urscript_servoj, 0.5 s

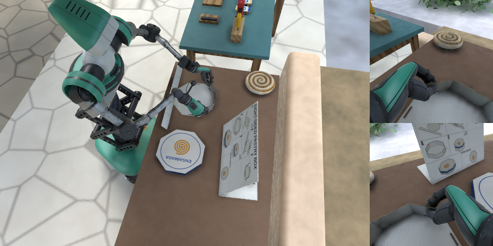R joints 42 9 -50 89 -4 -75 108, 600 29 51, 36 49 -80, 74 -67 -8, 0, tips 15 38 123, 23 52 124, 7 51 124, -10 43 56, -22 41 51. L joints 36 50 -45 107 15 -65 116, 586 222 48, 44 -42 -79, -61 -79 8, 0, tips 15 -39 123, 23 -53 124, 5 -52 124, -10 -42 56, -22 -42 51. Torso joints 238. Base. Camera 764 -890 1405, -16 50 -85, 97 24 -5
servoj([0.7380, 0.1632, -0.8736, 1.5555, -0.0682, -1.3083, 1.8846]) # right
rq_move(255) # right
set_thumb([0.015, 0.038, 0.123]) # right
set_index([0.023, 0.052, 0.124]) # right
set_middle([0.007, 0.051, 0.124]) # right
set_ring([-0.010, 0.043, 0.056]) # right
set_little([-0.022, 0.041, 0.051]) # right
servoj([0.6361, 0.8649, -0.7904, 1.8677, 0.2584, -1.1351, 2.0277]) # left
rq_move(255) # left
set_thumb([0.015, -0.039, 0.123]) # left
set_index([0.023, -0.053, 0.124]) # left
set_middle([0.005, -0.052, 0.124]) # left
set_ring([-0.010, -0.042, 0.056]) # left
set_little([-0.022, -0.042, 0.051]) # left
set_torso([0.238])
set_base([0.000, 0.000, 0.0000])

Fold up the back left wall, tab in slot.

servoj([0.6619, 0.2075, -0.9198, 1.6169, -0.2415, -1.2085, 1.9949]) # right
set_thumb([0.017, 0.050, 0.119]) # right
set_index([0.022, 0.049, 0.123]) # right
set_middle([0.006, 0.042, 0.119]) # right
set_ring([-0.010, 0.042, 0.056]) # right
set_little([-0.021, 0.041, 0.052]) # right
servoj([0.5162, 0.9053, -0.7762, 1.9005, 0.0495, -0.9667, 2.1491]) # left
set_thumb([0.017, -0.053, 0.118]) # left
set_index([0.022, -0.048, 0.123]) # left
set_middle([0.005, -0.045, 0.120]) # left
set_ring([-0.011, -0.043, 0.056]) # left
set_little([-0.021, -0.041, 0.051]) # left
